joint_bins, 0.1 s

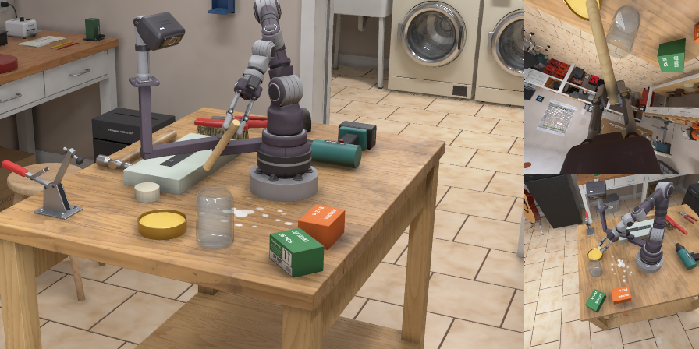R joints -17 -22 -38 132 32 19 -40, 202 -197 1084, 47 -52 -71, 25 85 -46, 16. Camera 1873 -749 1629, -88 32 -35, 34 94 1

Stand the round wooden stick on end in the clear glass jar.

122 124 111 116 116 133 137 1
